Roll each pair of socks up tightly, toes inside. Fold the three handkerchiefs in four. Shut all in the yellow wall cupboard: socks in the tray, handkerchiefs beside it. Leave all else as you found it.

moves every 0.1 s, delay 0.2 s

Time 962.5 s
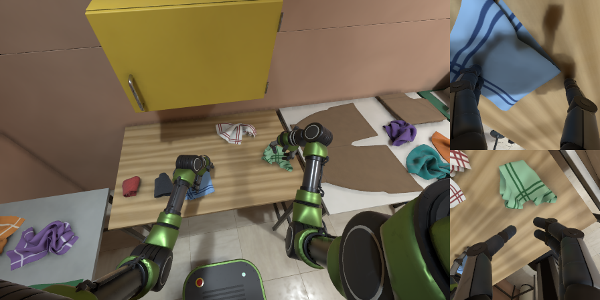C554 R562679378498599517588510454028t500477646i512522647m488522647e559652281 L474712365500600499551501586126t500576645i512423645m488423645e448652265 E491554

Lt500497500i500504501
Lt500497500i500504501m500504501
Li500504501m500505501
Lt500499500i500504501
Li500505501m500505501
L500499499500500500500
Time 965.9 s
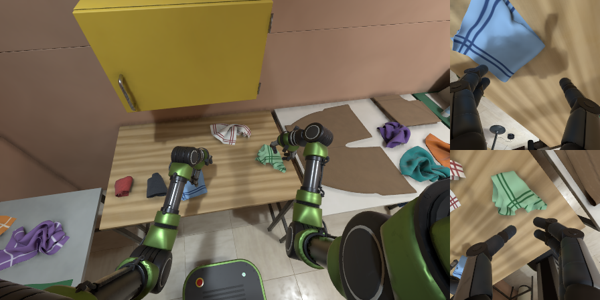C555 R568676376498599517588510453028t500477646i512522647m488522647e562650278 L479694362501600500551499586118t500568645i512433647m488433647e452649262 E491554

B497455501
B498468501
B499483501
hold
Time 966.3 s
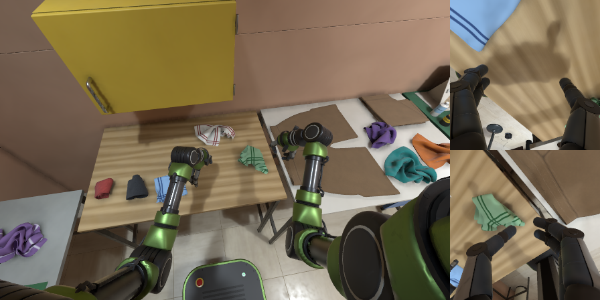C555 R565683375497599517588510453028t500477646i512522647m488522647e558656277 L476701361500600500551500586118t500568645i512433647m488433647e448656261 E491554

hold
hold
hold
hold
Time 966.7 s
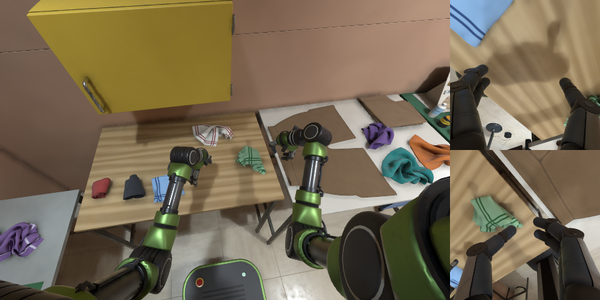C555 R561681374498599517588510453028t500477646i512522647m488522647e557654276 L472699360501600500552499585118t500568645i512433647m488433647e447654261 E491554

hold
hold
hold
L499499499t500499500i500501500m500501500
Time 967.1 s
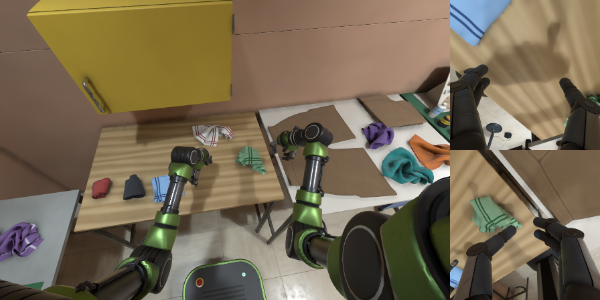C555 R562682374498599517587510453028t500477646i512522647m488522647e557654276 L473699361501600500552500585118t500568645i512433647m488433647e447654261 E491554

R500499497 L504497500501502500500t500497501i500502501m500502501
R502500496 L510494501501503500500t500492502i500506501m500506501
R503500494 L515492502501505500500t500497501i500502501m500502501
R503500493 L517490503501506500500t500491501i500507501m500507501
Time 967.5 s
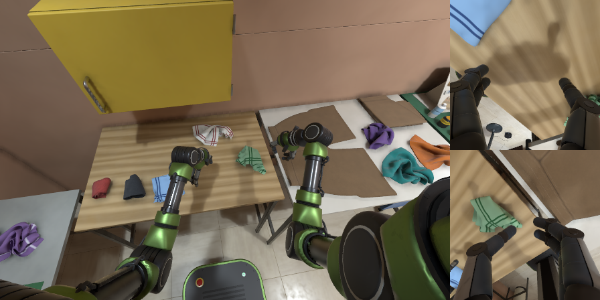C554 R563682376498599517587510453028t500477646i512522647m488522647e558655278 L474699363501600500553499585115t500566646i512434647m488434647e448655263 E491554

R502500492 L519490503501507501500t500500499i500500499m500500499
R502500492 L520490504502507501500t500496500i500503500m500503500
R502501492500501500500 L521490505502508501500t500501499i500499499m500499499
R503501492 L522490505502508500500t500498499i500503499m500503499
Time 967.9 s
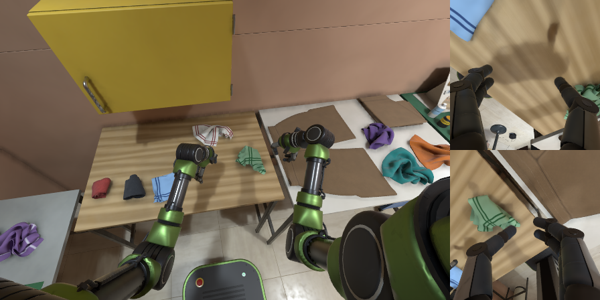C555 R563682372498598517587510453028t500477646i512522647m488522647e558655275 L480696362500600501559499581104t500560647i512439647m488439647e449654263 E491554

R503501492 L523491505502508500500t500498499
R502500492 L524492506502508500500t500497500i500504500m500504500
R502501492 L525492507502509500500t500496500i500505500m500505500
R501501492 L525493507502509500500t500496500i500505500m500505500
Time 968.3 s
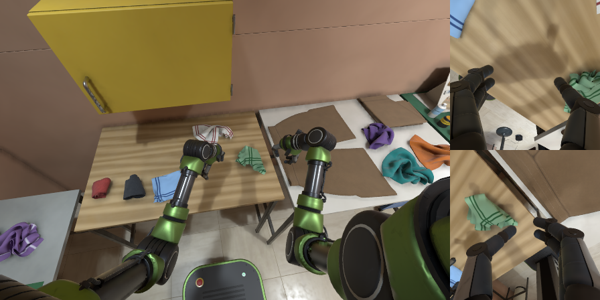C555 R564682369498598517587510452028t500477646i512522647m488522647e557655273 L487693364500600504566497575099t500558646i512442647m488442647e451652266 E491554

R501502492 L525495507502509500500t500496500i500505500m500505500
R501501492 L526496507502509501500t500496500i500505500m500505500
R500501492501501500500 L526498508502509501500t500496500i500505500m500505500
R500502492502501501500 L526498508502508500500t500492500i500505500m500509500
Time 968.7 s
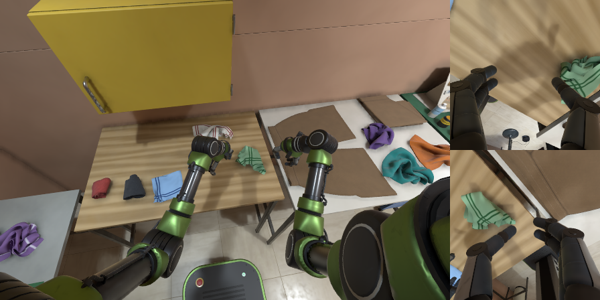C554 R565684369498599517587510452028t500477646i512522647m488522647e557656272 L496692368500600506573496568089t500554646i512447647m488447647e454651272 E491554

R500502492502500501500 L526499508501507500500t500496500i500505500m500505500
R500503493502500502500 L525499509501507500500t500493500i500505500m500505500
R500502493 L525500509500507500500i500505500m500505500
R499503494502500502500 L524500510501506500500i500505500m500505500
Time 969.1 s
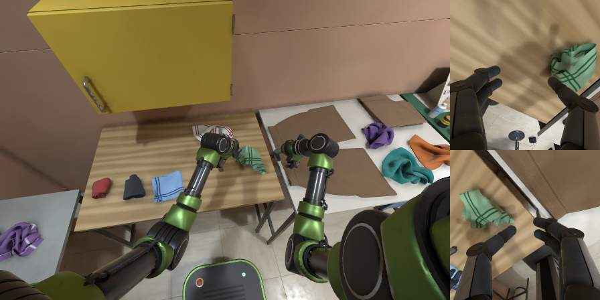C554 R565684367497598519587512452028t500477646i512522647m488522647e556657269 L505692371499600507579496561077t500547646i512453647m488454647e458649276 E491554

R499503494 L524501510501506500500t500495500i500505500m500505500
R498503494502499502500 L523502509501506500500t500495500i500505500m500505500
R498502494502499501500 L522502509501506500500t500495500i500505500m500505500
R498502494502500501500 L521503509500506500500t500495500i500505500m500505500
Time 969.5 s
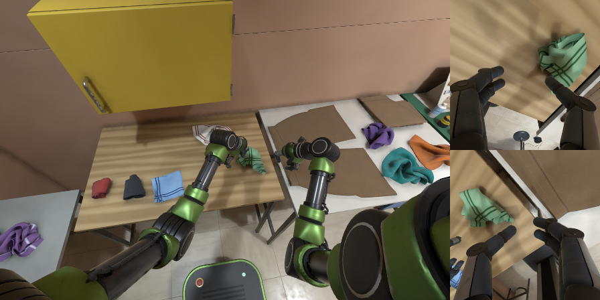C554 R565686365495598521586514452028t500477646i512522647m488522647e556657267 L513692375499600508583496555065t500542646i512459647m488460647e462645282 E491554

R499503495502500501500 L520503509501505500500t500495500i500505500m500505500
R499503495502500502500 L518503508501505500500t500495500i500505500m500505500
R498502496 L516503507501504500500t500495500i500505500m500505500
R498502496 L514503506500504500500i500505500m500504500
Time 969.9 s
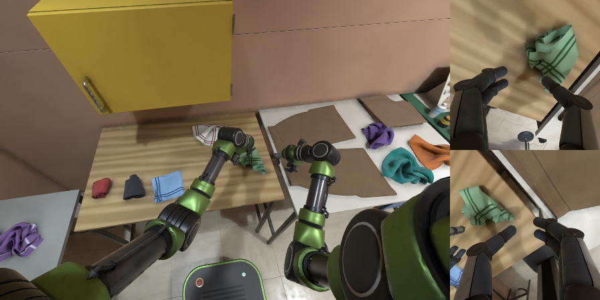C555 R565686362494597523586517453028t500477646i512522647m488522647e555657262 L520693376499600508587496549054t500536646i512464647m488465647e466640285 E491554

L510502504t500494499m500504500
R499500498501500500500 Lt500489497i500508498m500508498
Lt500500499i500501500m500501500
Lt500503500
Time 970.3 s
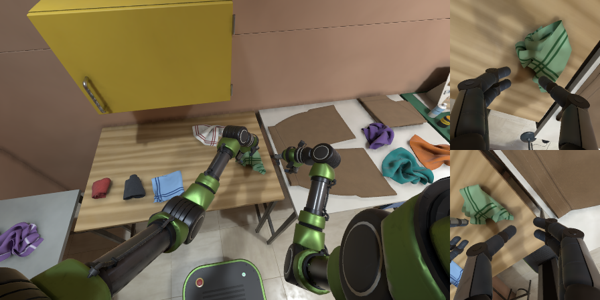C555 R564687361493597524586518453028t500477646i512522647m488522647e554657261 L525694379499600508589497546043t500530645i512469647m488470647e469637289 E491554

Lt500506502
Lm500498500
Lt500503502i500497501m500497501
Lt500513503i500487503m500486503
Lt500525503i500472503m500471503
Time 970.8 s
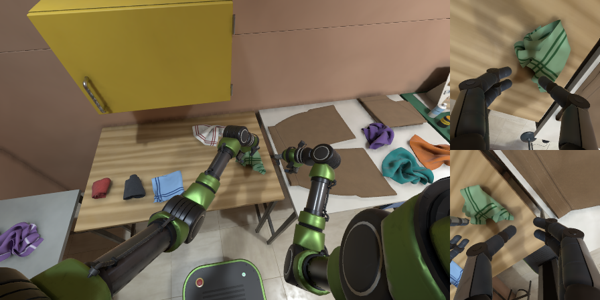C555 R564687361493597524586519453028t500477646i512522647m488522647e554657260 L525694379500600508589496546044t500531646i512470647m488471647e470636289 E491554

Lt500534500i500467500m500467500
Lt500530497i500469497m500469497
Lt500520497i500480497m500480497
Lt500510498
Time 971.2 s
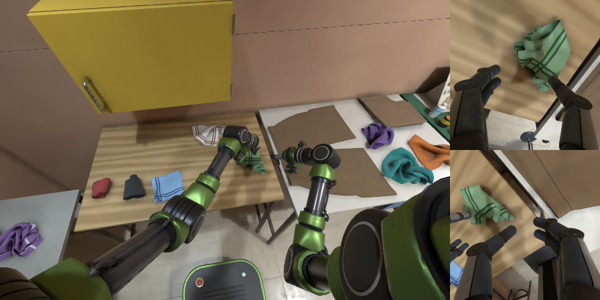C554 R564688363492597524586519453028t500477646i512522647m488522647e555658262 L525695381500600508589496546092t500554649i512446650m488446650e470637291 E491554

Lt500504499
hold
L499499499501499499500t500498500i500502500m500502500
L499500499501498498500t500491503i500508502m500508502
L499501499500496497500t500496500i500505500m500505500
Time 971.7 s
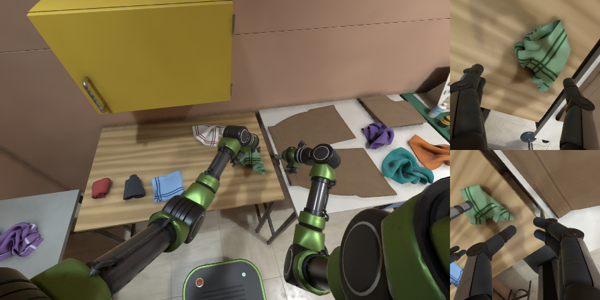C554 R564688363492597524586519453028t500477646i512522647m488522647e555658262 L525695381500600508589496546126t500575646i512426647m488426647e470637291 E491554

L500501500500495496500t500497499m500503499
L500501500500495495500i500501498m500501498
L500501500500495495500t500498499i500502499m500502499
L500501499500494495500t500496499i500503499m500504499
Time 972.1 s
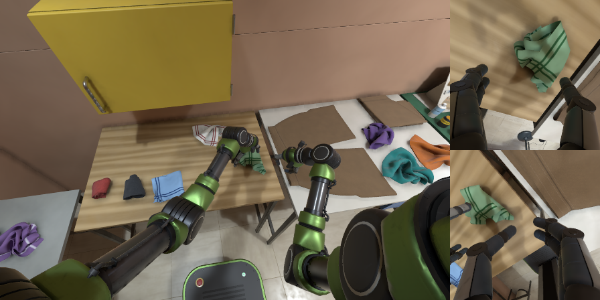C555 R564687361492597524586519453028t500477646i512522647m488522647e554657260 L525694379502600509587494549120t500569647i512432648m488432648e469637288 E491554

L500501499500494495500t500496500i500504500m500505500
L500502499500494495500t500495500i500505500m500505500
L500501500500495495500t500495500i500505500m500505500
L499501500500495495500t500495500i500505500m500505500
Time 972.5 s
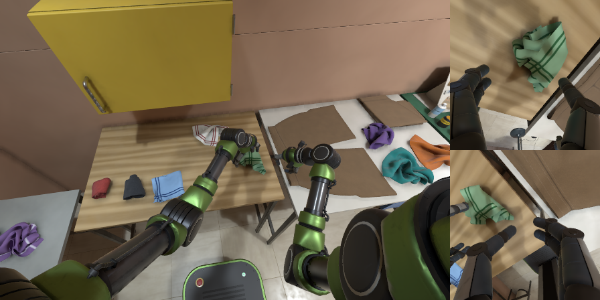C554 R564688363492597524586519453028t500477646i512522647m488522647e555658262 L526696381507599509583489554112t500565645i512435647m488436646e468639289 E491554

L499501499500495495500t500495500i500505500m500505500
L499502499500494495500t500495500i500505500m500505500
L500502499500494496500t500495500i500505500m500505500
L500501500500494496500t500495500i500505500m500505500
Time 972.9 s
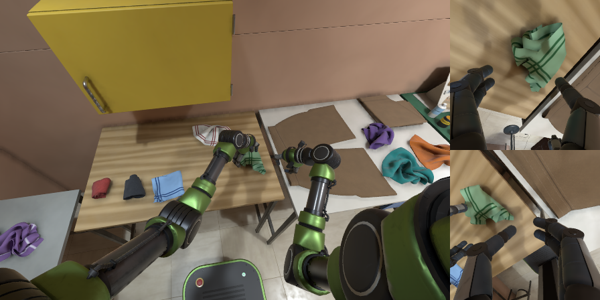C555 R564687361492597524586519453028t500477646i512522647m488522647e554657260 L526696379512599509579485559101t500559646i512441647m488442646e467639286 E491554

L500501500501495495500t500495500i500505500m500505500
L500501499501495495500t500495500i500505500m500506500
L500501499500495495500t500495500i500505500m500505500
L500501499500495495500t500495500i500505500m500506500
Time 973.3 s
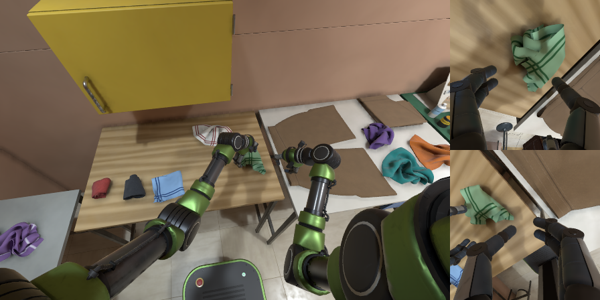C555 R564687361492597524586519453028t500477646i512522647m488522647e554657260 L526697380516598510574481564089t500553646i512447647m488448646e466641285 E491554

L500501499500494495500t500495500i500505500m500505500
L499502499500494495500t500495500i500505500m500505500
L500501499500494495500t500495500i500505500m500505500
L500501500500495496500t500495500i500505500m500505500
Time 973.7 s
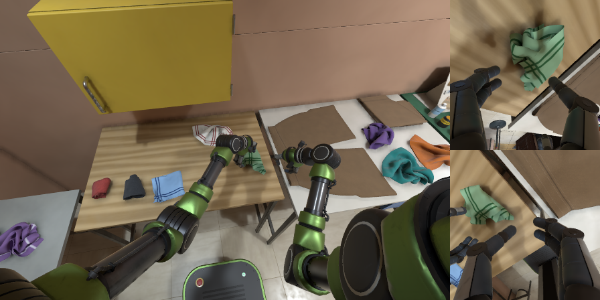C555 R564687361492597524586519453028t500477646i512522647m488522647e554657260 L526697380521597511569477569077t500548646i512453647m488454646e465642283 E491554

L500501500500495495500t500495500i500505500m500505500
L500502499500495495500t500495500i500505500m500505500
L500502499500495495500t500495500i500505500m500505500
L500501499500495495500t500495500i500505500m500505500
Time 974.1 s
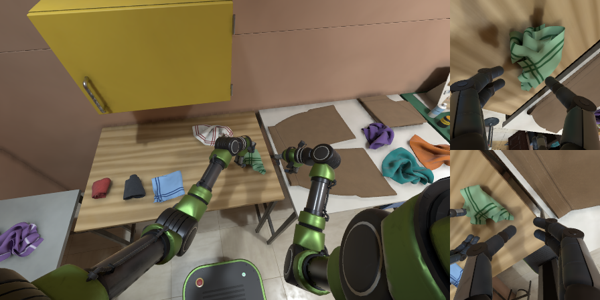C555 R564687361492597524586519453028t500477646i512522647m488522647e554657261 L527698380526596512563474573066t500542646i512458647m488460646e464643282 E491554

L500501499501494496500t500495500i500505500m500505500
L500501499501494495500t500495500i500505500m500505500
L500501499500494495500t500495500i500505500m500505500
L500502499500495495500t500495500i500505500m500505500
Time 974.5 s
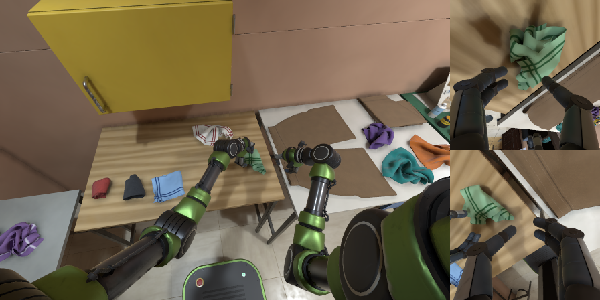C555 R564687361492597524586519453028t500477646i512522647m488522647e554657261 L527699380530594514557470577054t500536646i512464647m488465646e463644281 E491554

L500502499500495495500t500495500i500505500m500505500
L500501499500496496500t500496500i500505500m500505500
L500500499500497498500i500502500m500501500
Lt500491498i500506499m500506499
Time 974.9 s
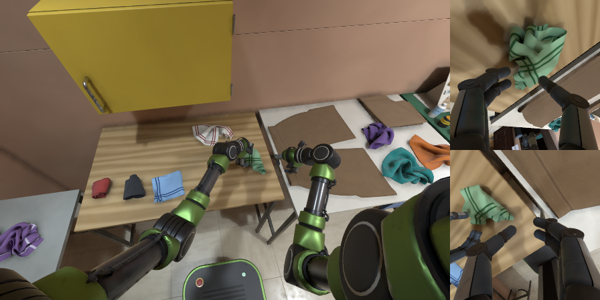C555 R564687361492597524586519453028t500477646i512522647m488522647e554657261 L527699380534593516550467580043t500530646i512470647m488471646e462645279 E491554

Lt500497500i500502500m500502500
L499499499t500501500m500501500
hold
L499499499i500499500m500498500
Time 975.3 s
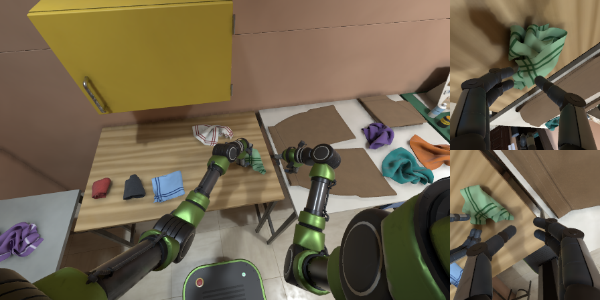C555 R564687361492597524586519453028t500477646i512522647m488522647e554657261 L528700380536592517548467581032t500523645i512474646m488475646e462645279 E491554

L501501498501500499500
L502502497
L504503496502500499500
L504503496502500499500
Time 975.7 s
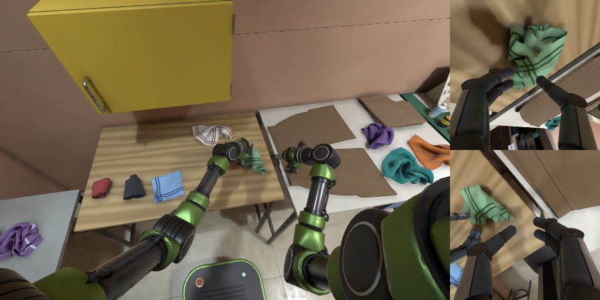C555 R564687361492597524586519453028t500477646i512522647m488522647e554657261 L528700380536592517548466581037t500527645i512473646m488474646e462645278 E491554

L505504496502500499500
L504504496502500498500t500501500i500499500m500499500
L504504497502500498500
L504505497502499498500
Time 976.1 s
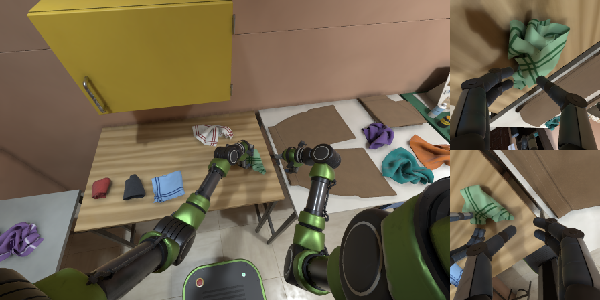C555 R564687361492597524586519453028t500477646i512522647m488522647e554657261 L529701379537591519547464580037t500527645i512473646m488473646e462646277 E491554

L504505497503499498500
L504505497
L503505497503500498500
L503505497t500501500
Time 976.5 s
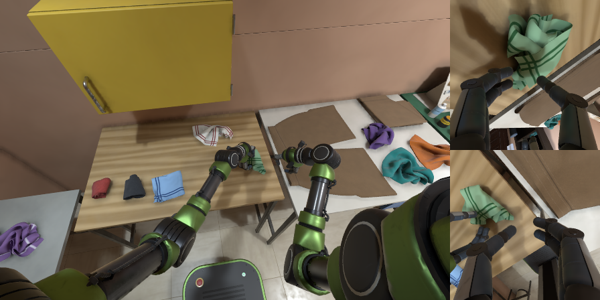C555 R564687361492597524586519453028t500477646i512522647m488522647e554657261 L531703379539590522546461580039t500528645i512472646m488473646e463646276 E491554

L502506498502500499500
L501506498502500499500
L501506499502500498500
L501506498502500498500
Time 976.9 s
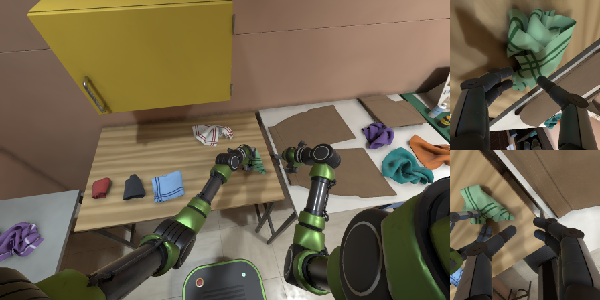C555 R564687361492597524586519453028t500477646i512522647m488522647e554657261 L532705378540589524545459579039t500529645i512472646m488473646e463647276 E491554

L501506499502500498500
L500506499
L499507500
L499506501
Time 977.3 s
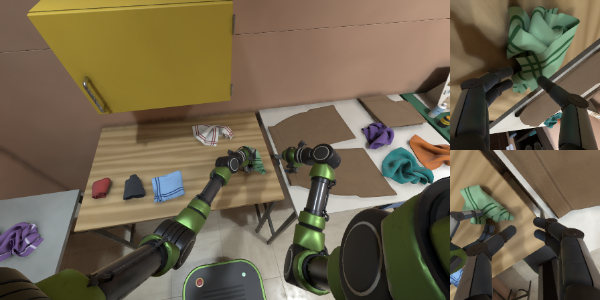C555 R564687361492597524586519453028t500477646i512522647m488522647e554657261 L533708378542587525545456578039t500529645i512472646m488473646e463647275 E491554

L499506501
L499505500
hold
L499501499
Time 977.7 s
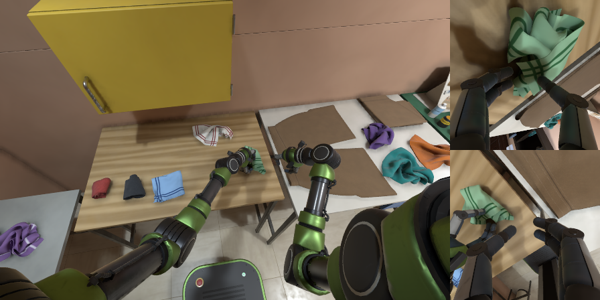C555 R564687361493597524586519453028t500477646i512522647m488522647e554657261 L533710379542587526544456578039t500529645i512472646m488473646e463646276 E491554

hold
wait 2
L500499501
L500499503
L499499505
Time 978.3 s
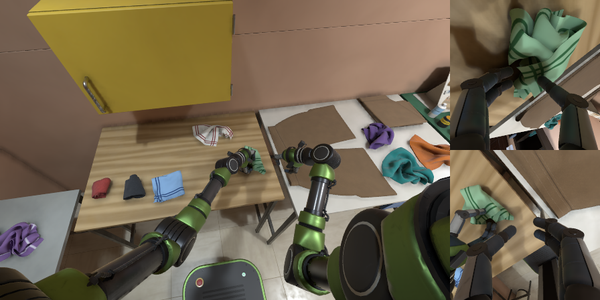C555 R564687361492597524586519453028t500477646i512522647m488522647e554657261 L533711379542587526544456578039t500529645i512472646m488473646e463646277 E491554

L499499505
L499499506
L500498506
L499498506
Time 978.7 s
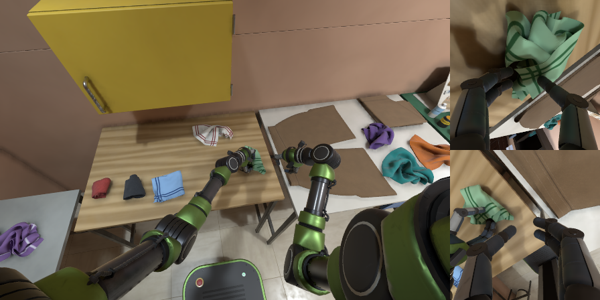C555 R564687361492597524586519453028t500477646i512522647m488522647e554657261 L533711380542587526544456578039t500529645i512472646m488473646e464645278 E491554

L499499505
L499498505
L499499505
hold
